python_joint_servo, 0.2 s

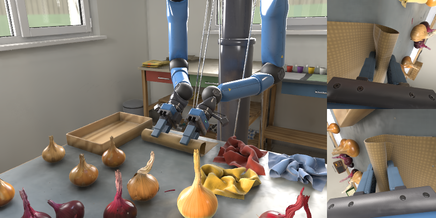R joints -38 -6 95 -41 -49 -37, 508 -24 28, 81 0 -58, -58 -2 -81, 28. L joints -25 -13 101 -32 -41 -48, 506 101 28, 81 0 -58, 58 2 81, 28. Torso joints 656. Base. Camera 1262 589 452, -75 -58 -31, -60 80 -3
right.servo_j([-0.659, -0.112, 1.651, -0.721, -0.848, -0.639])
right.gripper.move(0.028)
left.servo_j([-0.437, -0.225, 1.758, -0.556, -0.714, -0.843])
left.gripper.move(0.028)
torso.move(0.656)
base.move(0.000, 0.000, 0.000)

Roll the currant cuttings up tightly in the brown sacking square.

right.servo_j([-0.689, -0.137, 1.601, -0.929, -0.761, -0.439])
right.gripper.move(0.027)
left.servo_j([-0.465, -0.253, 1.709, -0.784, -0.594, -0.606])
left.gripper.move(0.027)
